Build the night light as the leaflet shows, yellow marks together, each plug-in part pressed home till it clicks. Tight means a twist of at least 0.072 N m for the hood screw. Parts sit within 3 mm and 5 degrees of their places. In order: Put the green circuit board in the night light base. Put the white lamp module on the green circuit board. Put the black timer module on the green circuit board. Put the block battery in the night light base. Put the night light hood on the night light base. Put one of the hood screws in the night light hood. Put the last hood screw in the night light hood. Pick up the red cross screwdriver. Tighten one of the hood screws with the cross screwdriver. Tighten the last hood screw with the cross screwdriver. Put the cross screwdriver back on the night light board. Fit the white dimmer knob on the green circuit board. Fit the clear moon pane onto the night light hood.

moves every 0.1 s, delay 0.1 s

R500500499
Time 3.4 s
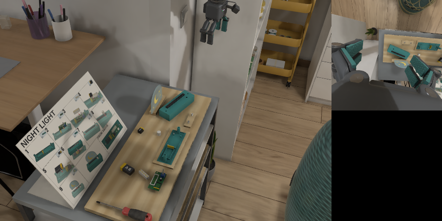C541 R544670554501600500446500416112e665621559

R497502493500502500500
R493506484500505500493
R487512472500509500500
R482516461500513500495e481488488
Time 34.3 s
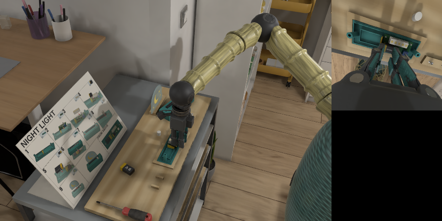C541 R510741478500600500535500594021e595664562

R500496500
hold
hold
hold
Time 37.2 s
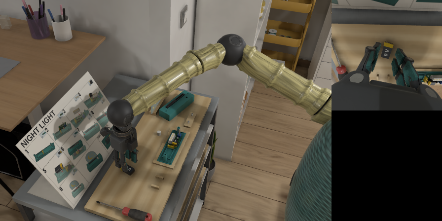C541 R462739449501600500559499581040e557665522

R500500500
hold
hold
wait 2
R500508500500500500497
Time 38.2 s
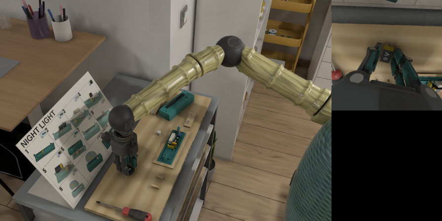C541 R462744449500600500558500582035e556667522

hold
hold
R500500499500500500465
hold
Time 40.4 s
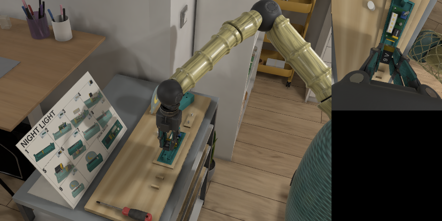C541 R500734468499600500594501467025e588642544

R501508500
R500502500500500500500
hold
hold
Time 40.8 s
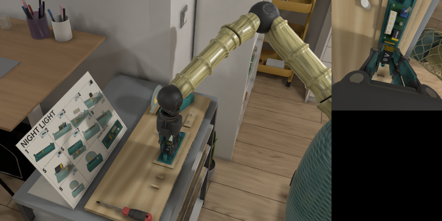C541 R500738468500600500594500465025e587644545

hold
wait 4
R500503499
R499506499
R499507499
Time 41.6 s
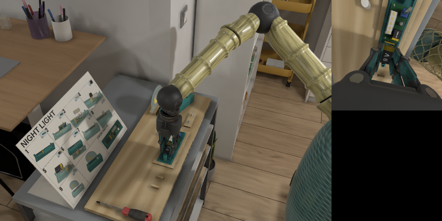C541 R500739468500600500594500465025e587644545

R500507500
R501509500
R500509500
R500506499
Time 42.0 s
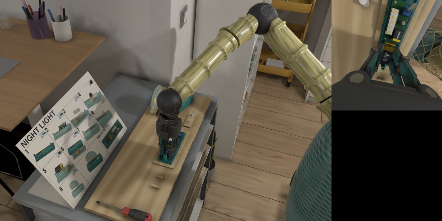C541 R500743468500600500594500465025e586645544

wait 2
R500505500
R500506500
R500508500
R500511499e496507502
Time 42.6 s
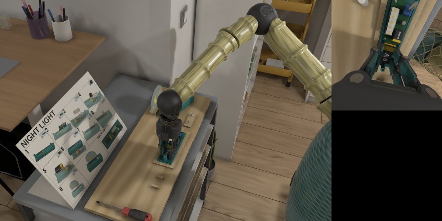C541 R500743468500600500594500465025e586646544

hold
hold
R500506499
R500502499
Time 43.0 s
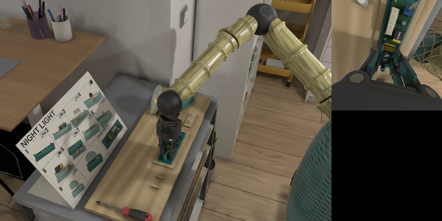C541 R500744468500600500594500465025e585646544

R500499499
R500497499
R500496499
hold
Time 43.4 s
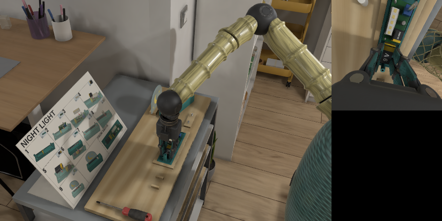C541 R500743468500600500594500465025e585646544

hold
hold
R500501500
R500503500500500500510
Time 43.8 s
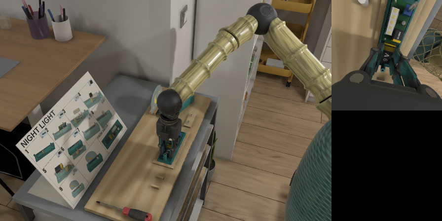C541 R500743468500600500594500465025e586645544

R500503500500500500509
hold
hold
hold
hold
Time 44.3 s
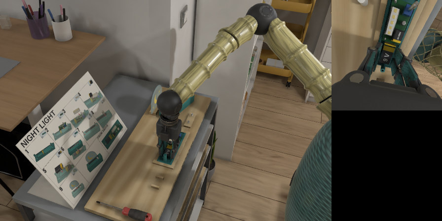C541 R500744468500600500594500465034e585646545

R500487499e503497500
R500475500e507492500
R501470502500504500500e509488499
R501473507500510500505e511486500
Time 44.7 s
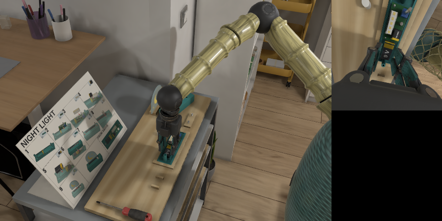C541 R500737468500600500594500465034e587644545

R502479518500525500500e517483501
R504485528500541500509e522481503
R506491534499549500500e523481503
R506495536499550500504e523481502
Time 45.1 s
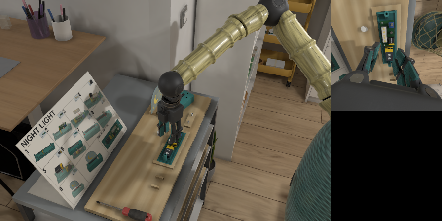C541 R501728477499600500568500427043e594637545

R505498535500550499500e521482500
R505499536500551499504e519483498
R505499536500551500500e518482497
R506500535500551500505e517483496
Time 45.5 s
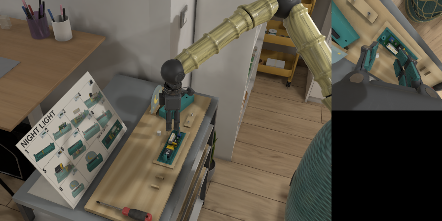C541 R504728493500600499499499400052e604629546

R505499535500551500500e515483494
R505500535500551500504e514483493
R505499535500551500500e512483491
R506500535500550500504e510484489
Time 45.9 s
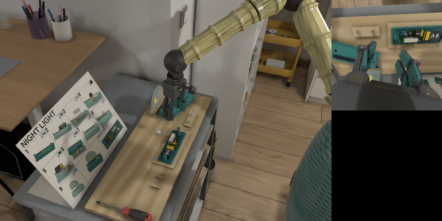C541 R506728509500600499429499429061e611622544

R505499536500550500500e509484488
R505500535500551500504e506485487
R505501535500551499500e503486486
R505503535500550499504e500487485
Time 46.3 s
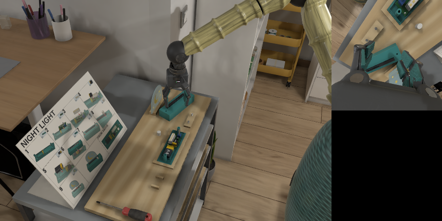C541 R508728524500600499400500498070e615615539

R505507533501547500500e497490486
R504511528501541500500
R503514518500526500500
R501513507500511500500
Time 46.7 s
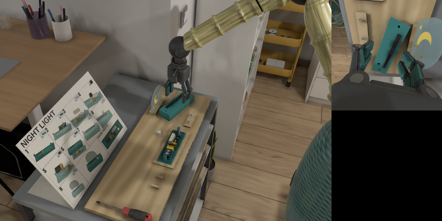C541 R510732538500600499420500560074e614611534

R501508501
hold
hold
hold
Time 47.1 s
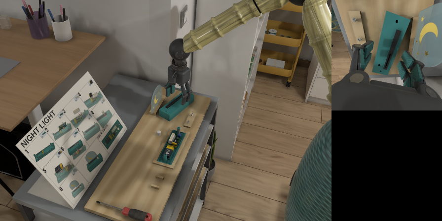C541 R510735539500600499423500564074e612612533

hold
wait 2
R500507500500500500497
R499514500500500500494
R499520500e491508503
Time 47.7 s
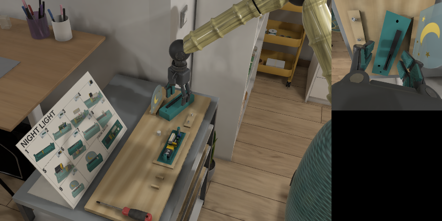C541 R510737539500600500423500563068e612612533

R499520500e491508504
R500516500e493506503
R500511500e495504501
R500505499e498502500
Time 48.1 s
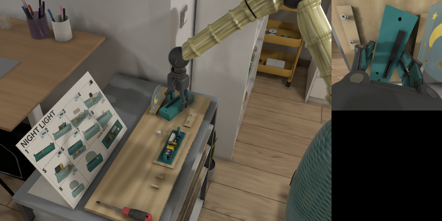C541 R510744539500600499423500563068e608615534

hold
hold
R500500500501500500460
R500500500501500500460
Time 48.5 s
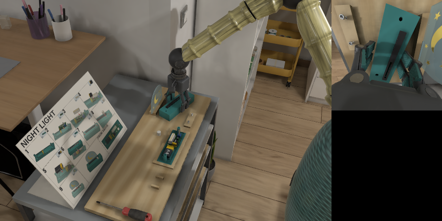C541 R510745539500600500423500563068e607615534

R500500499500500500460
R500499500500500500490
R500499500500500500490
R500499499500500500490
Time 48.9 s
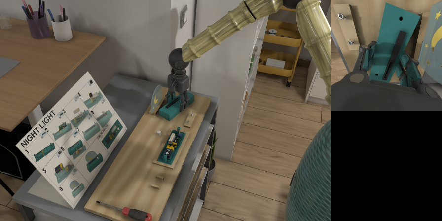C541 R510745539500600500423500563057e607615534

R500500499
hold
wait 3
R500487500
R500474498e512492499
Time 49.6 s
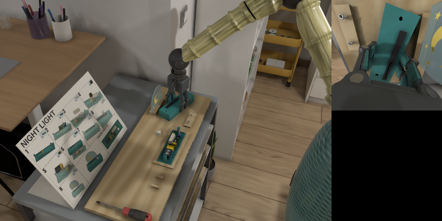C541 R510745539500600500423500563057e607615534

R498463490500498500500
R496461481500497500500
R491467468500495500500e503486484
R489479457500493500500e495491483
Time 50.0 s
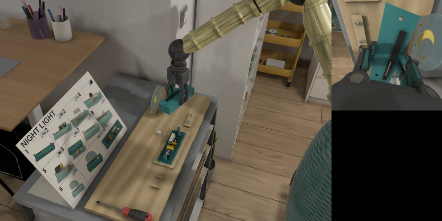C541 R509731535499600500421500562057e612610531

R487491452500492499500e488494482
R487497450500492500500e485496482
R487499450499492500500
R488499450499491500500
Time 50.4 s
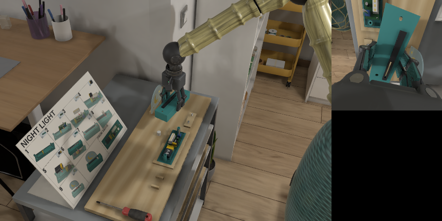C541 R504726515500600501415500552057e608606522

R487500450500491500500e483499480
R487501450500492500500e482501481
R489503455499493500500e483502483
R491505462499494500500e484502485
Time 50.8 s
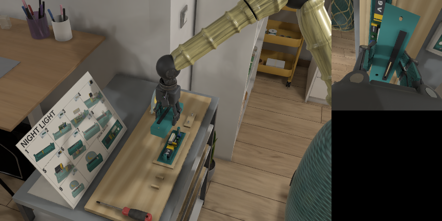C541 R498726493500600501409500541057e600606513

R494507475499496500500e488503491
R497508487500498501500e492503496
R499505496500499501500e497502500
Re499501500
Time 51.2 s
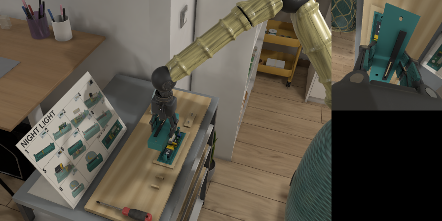C541 R496729481500600500406500535057e595607508

R500500500
hold
hold
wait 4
R508499497
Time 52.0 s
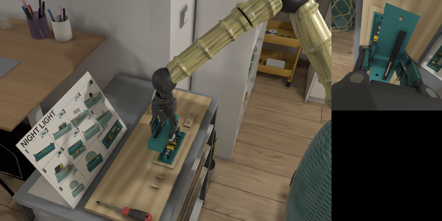C541 R496730481500600500406500535057e595607508

R515500495
R519502494
R518506494
R512514496
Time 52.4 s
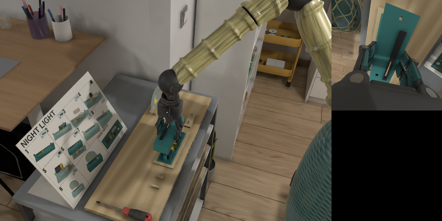C541 R502730479499600500406499535057e598604507

R504518498e493506504
R501517500e492508505
R500512501e494505502
R500509500e495503500
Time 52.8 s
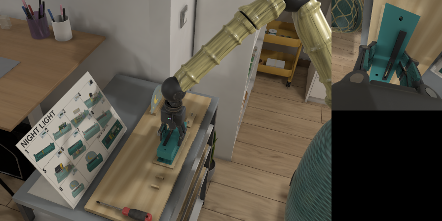C541 R504738479500600500406500535057e596606508

R500508499500500500500e495503499
R500509499e495503499
R500509500e495503499
R500508500
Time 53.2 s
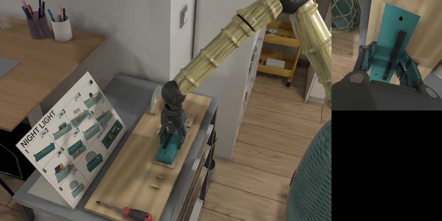C541 R504741478500600500406500535057e594607508

R500507499
R500505499
hold
hold
R500503500500500500511
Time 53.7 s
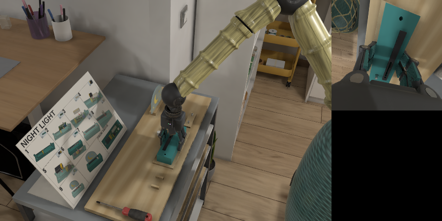C541 R504743478500600500406500535057e592608507

hold
hold
hold
hold
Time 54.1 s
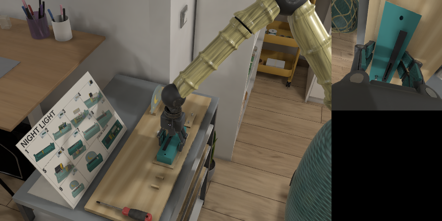C541 R504744479500600500406500535068e592608507

hold
hold
R501487500
R501474500
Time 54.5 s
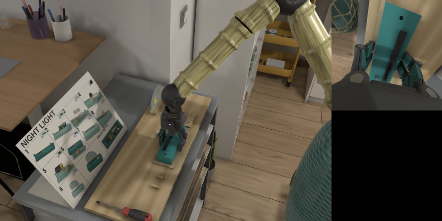C541 R504744479500600500406500535068e592608507

R501466500e518489503
R502465504500500500493e520491507
R508472518
R515480531500500500487
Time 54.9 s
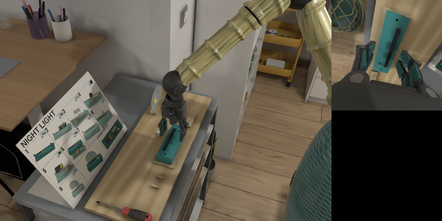C541 R505729480500600500406500535061e600604508

R520489540e528497525
R522495545500500499492e528501529
R523499547e528502528
R523500547500500500492e528503526
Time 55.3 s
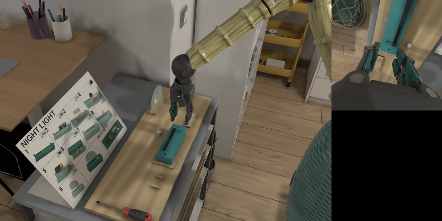C541 R513725498500600500406500535044e612602518

R523501547e528504525
R523503546500500500493e526505524
R521508544e522507522
R518514539e515509520
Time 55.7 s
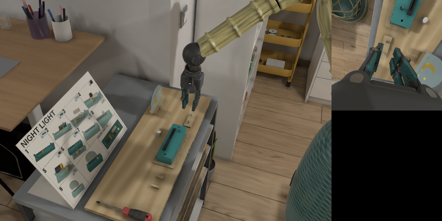C541 R523726519499600499406500534029e624604530

R512523525501500499500e502510514
R505529511e491509508
R501526503
R500517500
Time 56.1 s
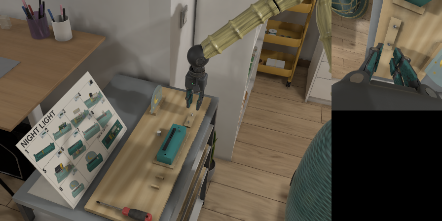C541 R527737528500600499406500535029e627608537

R500507499
R500502499
hold
hold
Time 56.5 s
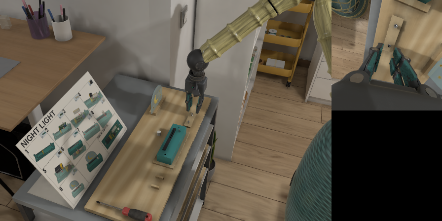C541 R528740528500600500406500535029e624609537

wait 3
R500506500500500500493
R500512500500500500489
R500512501
R499508501
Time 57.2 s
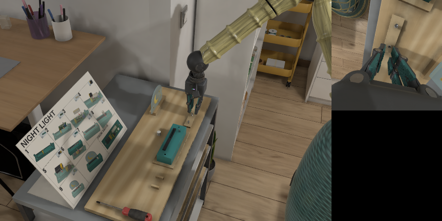C541 R528742528500600500406500535018e623610537

R500504500
hold
hold
R500499499500501500482
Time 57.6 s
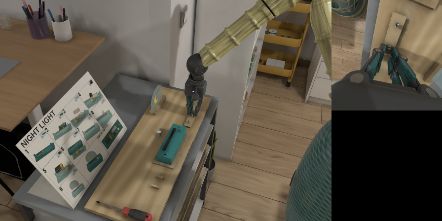C541 R528745528500600500406500535018e621610537

hold
hold
R500500500
hold
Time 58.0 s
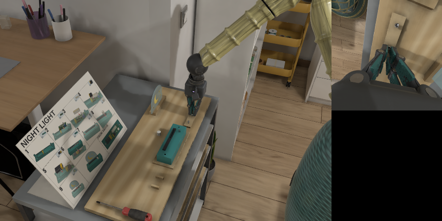C541 R528745528500600500406500535008e621610537

hold
R500488500e508498502
R499474499e515494500
R497462494e516489494
R493459487e511487489
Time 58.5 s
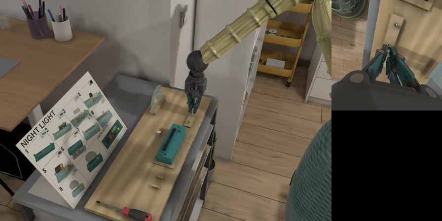C541 R527739528500600500406500535008e624609537

R486468477e499489485
R482481472e488493484
R484492476
R489498482
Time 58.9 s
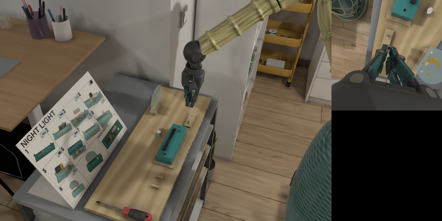C541 R522726520500600500406500535008e625604531

R490500482
R486501478e485500490
R482506472e478502488
R481511471e475503486
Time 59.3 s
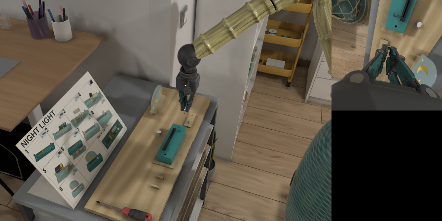C541 R517725511500600500406500535008e619604526

R488513480e481503491
R495512491
R500507499
R500503500
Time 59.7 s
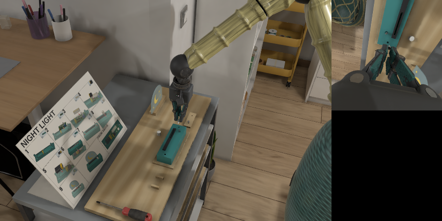C541 R512730503500600500406500535008e610605522

hold
hold
hold
hold
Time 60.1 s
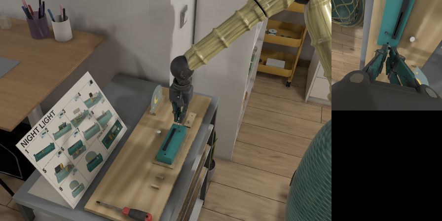C541 R511731503500600500406500535008e610605522

hold
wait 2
R502502497
R503505495500499500500
R502505496
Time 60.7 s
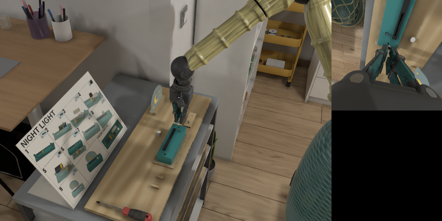C541 R512732502500600500406500535008e610605522

R500503499
R500502500
R500502500
R500504499
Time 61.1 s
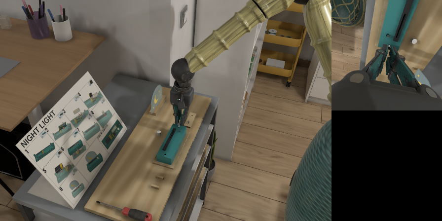C541 R512733501500600500406500535008e609605522

R500506499
R500505500
hold
hold
